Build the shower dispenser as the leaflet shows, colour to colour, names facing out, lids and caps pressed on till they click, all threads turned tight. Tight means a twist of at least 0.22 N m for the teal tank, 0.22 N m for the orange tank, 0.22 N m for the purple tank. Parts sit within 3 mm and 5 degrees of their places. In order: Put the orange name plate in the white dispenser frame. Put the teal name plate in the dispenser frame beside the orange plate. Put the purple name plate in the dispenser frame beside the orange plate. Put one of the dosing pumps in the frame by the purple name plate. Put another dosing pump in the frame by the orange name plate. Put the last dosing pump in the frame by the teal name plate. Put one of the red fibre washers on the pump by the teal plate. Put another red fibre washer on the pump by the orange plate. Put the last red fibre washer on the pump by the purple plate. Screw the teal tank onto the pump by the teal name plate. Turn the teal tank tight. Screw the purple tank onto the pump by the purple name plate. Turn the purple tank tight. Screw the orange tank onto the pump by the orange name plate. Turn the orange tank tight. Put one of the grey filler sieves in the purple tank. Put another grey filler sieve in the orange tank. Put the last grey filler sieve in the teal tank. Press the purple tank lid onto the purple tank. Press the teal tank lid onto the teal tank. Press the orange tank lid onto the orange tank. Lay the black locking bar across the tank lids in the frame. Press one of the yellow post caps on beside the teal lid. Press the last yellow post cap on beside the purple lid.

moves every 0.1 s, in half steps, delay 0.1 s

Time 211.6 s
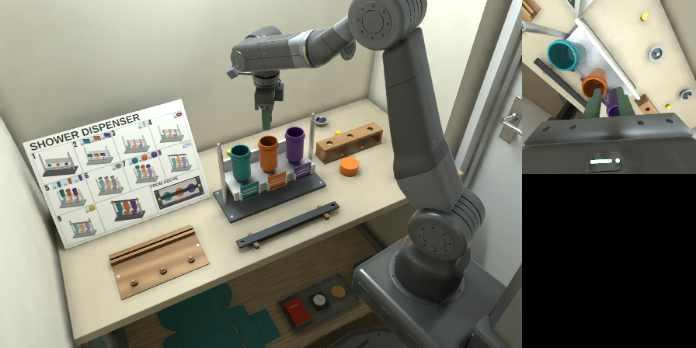C542 R501673494500600500512500599026e552572429

R497562594500484500500
R496574592502484501500
R497580588502484501500
R499580584502486501500
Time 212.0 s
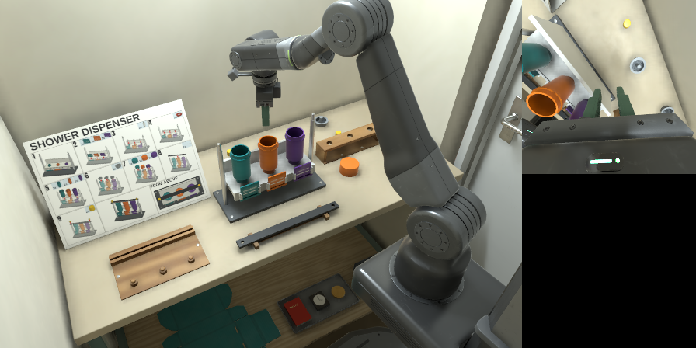C542 R499686514500600499499501600026e543583446

R497578577502486501500
R497576564502488501500
R499570546502492501500
R499562527502494501500
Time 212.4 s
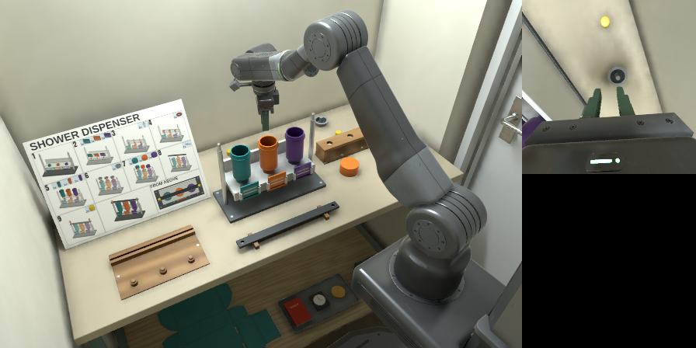C542 R499703531501600500489500599026e537599460

R500544513
R501528503
hold
R501502498
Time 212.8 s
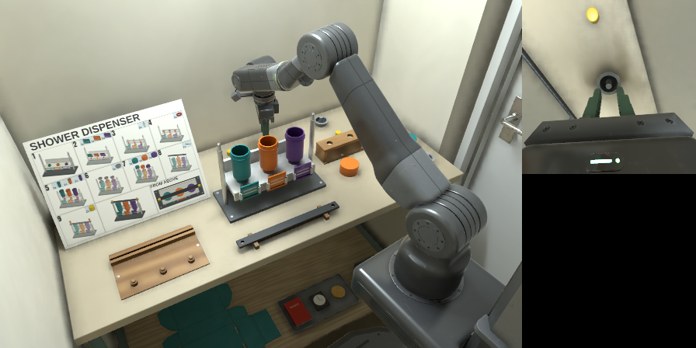C542 R498714535500600500486500599026e535606465

hold
hold
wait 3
R501516498
R501532498
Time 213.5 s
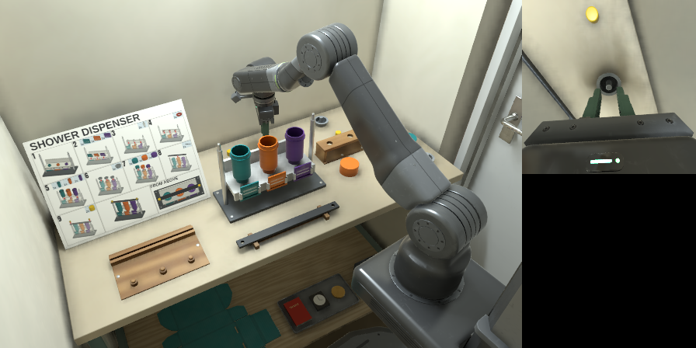C542 R498715535500600500486500599026e534607466

R501534498
R501526498
hold
R501502498
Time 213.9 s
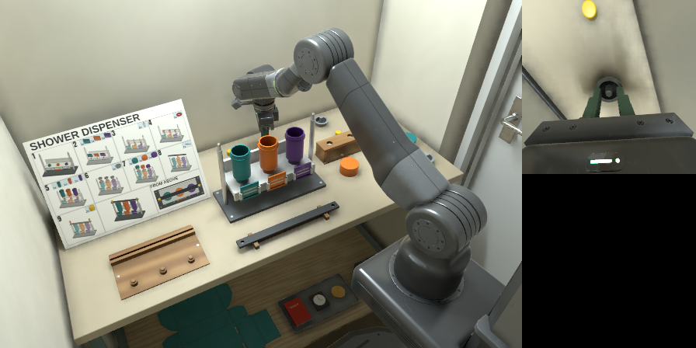C542 R498722535500600500486500599026e533610467

R503498499500500500474
hold
hold
hold
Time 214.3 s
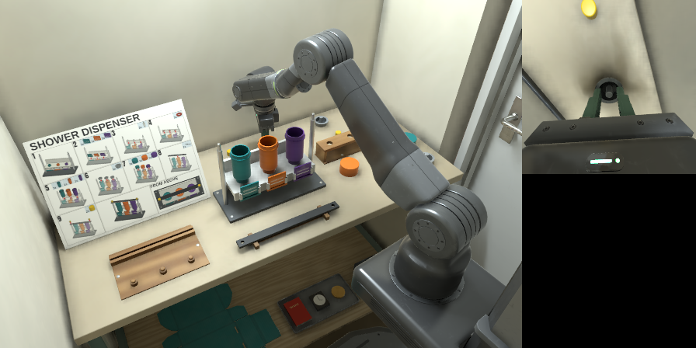C542 R498722535500600500486500599011e533610467

hold
hold
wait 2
R501478498
R502454494
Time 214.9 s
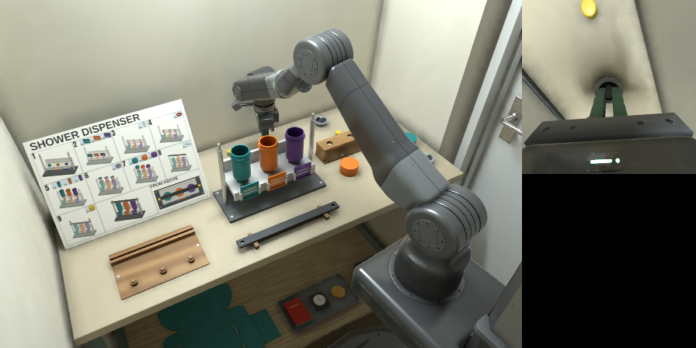C542 R498721535501600500486500599011e533610467

R508430484499496502500
R516418472500494500500
R526408456500490500500
R530404443500486500500
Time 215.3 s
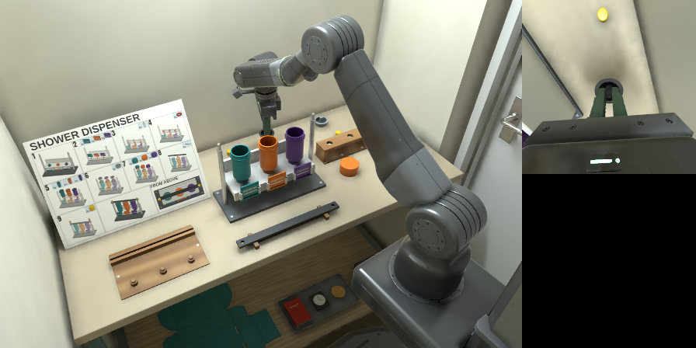C542 R500706531500600500483500599011e537601462

R533402435500484500500
R535404434498484499500
R536404432498484499500
R537406430498484499500
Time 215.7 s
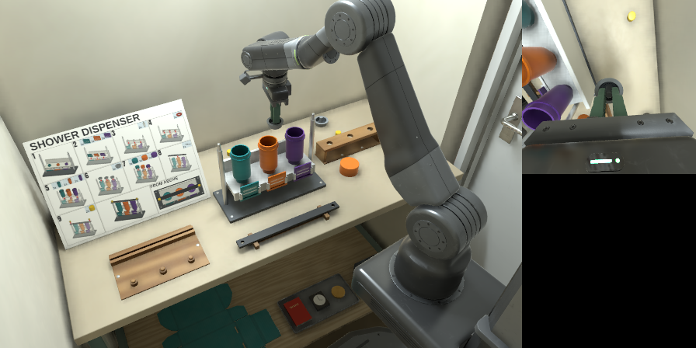C542 R508683516499600501470499595011e549580444

R537416428499484497500
R537432428498484499500
R536452432498484499500
R534472438500484500500
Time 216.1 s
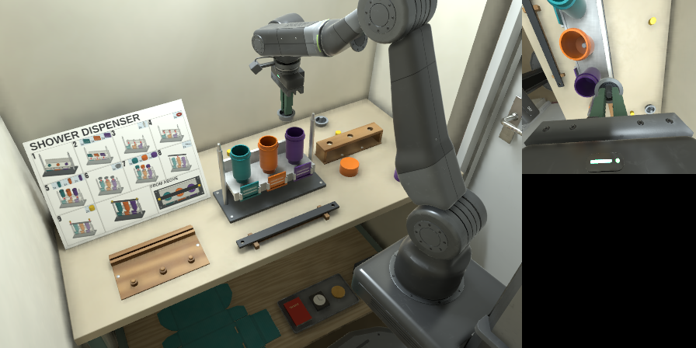C542 R516668500500600500459500591011e560569429

R527502452500488500500
R518524466500492500500
R508528482
R503522492
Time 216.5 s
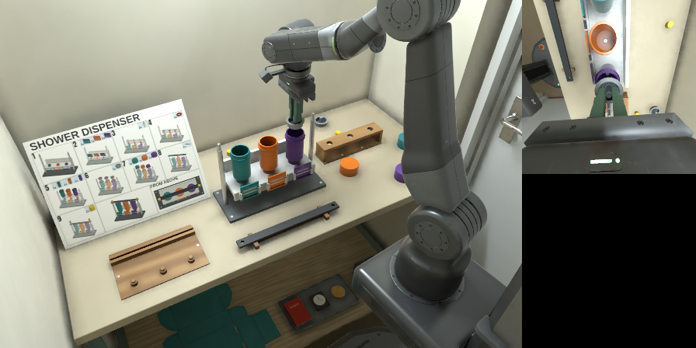C542 R520671493500600500453500588011e563566425

R503512499
hold
hold
hold
hold
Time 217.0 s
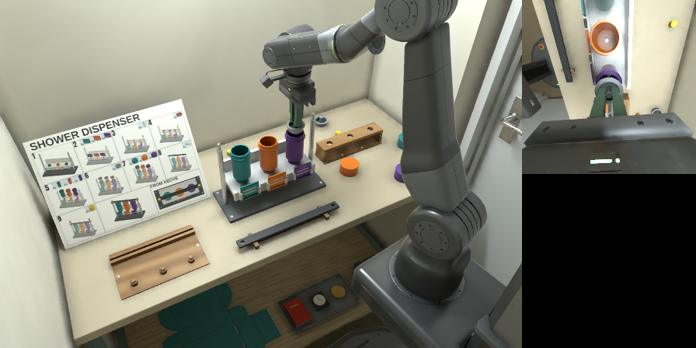C542 R520673493500600500453500588011e563566425

R501500498
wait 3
R501500498
R501504498
R501508498
R501510498
R501510498
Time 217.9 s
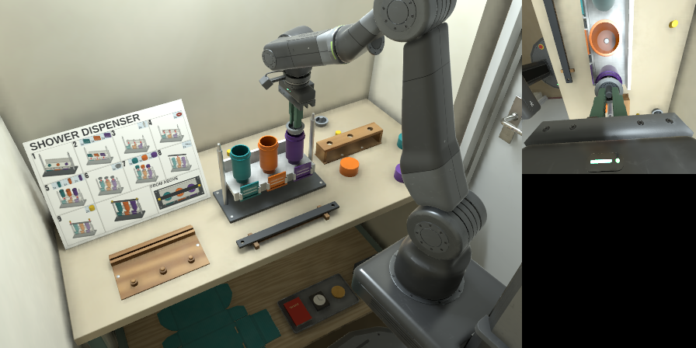C542 R520674493500600500453500588011e562567426

R501510498
R503510499
R503510499
R503508499
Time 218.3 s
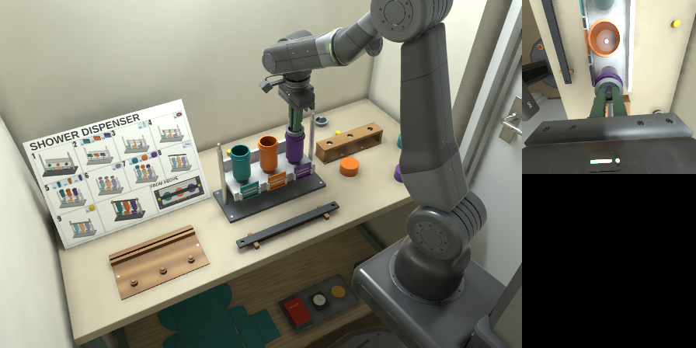C542 R520677493500600500453500588011e561567427

R501508498
R501506498
hold
R503500499
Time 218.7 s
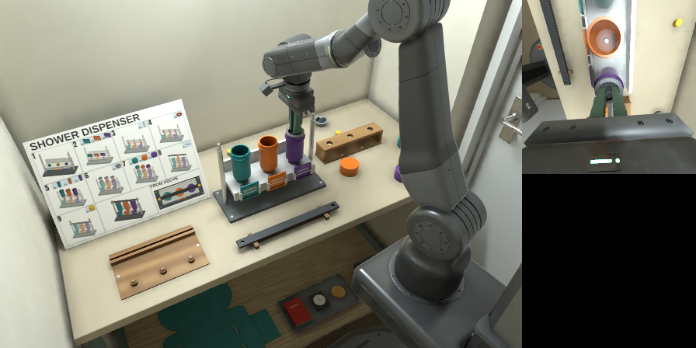C542 R520679493500600500453500588011e561568427

hold
hold
R503500499500500500513
hold
hold
R501500498
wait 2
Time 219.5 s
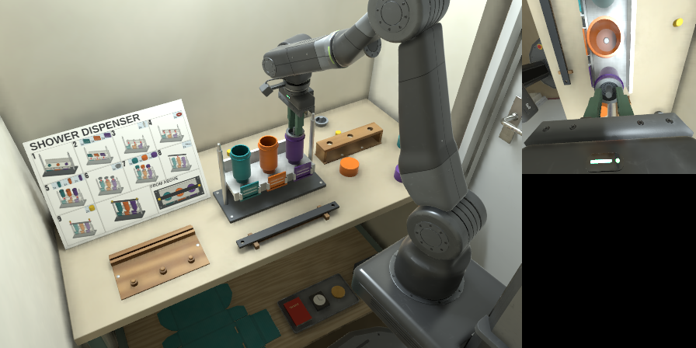C542 R520679493500600500453500588024e561568427

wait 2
R503478499
R503458499500500500503
R505444504
R508442513
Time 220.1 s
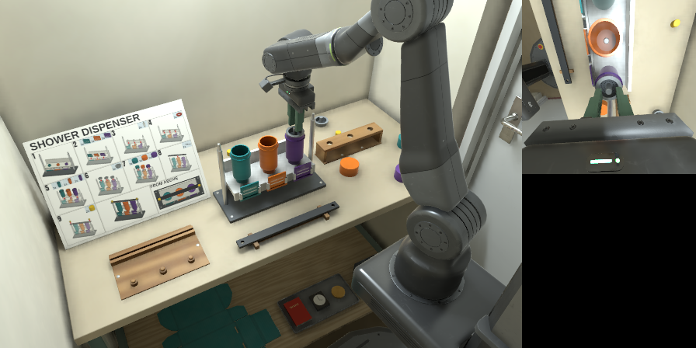C542 R520674493500600500453500588024e562567426

R514456534
R520478551
R527500564500502500500
R528512571
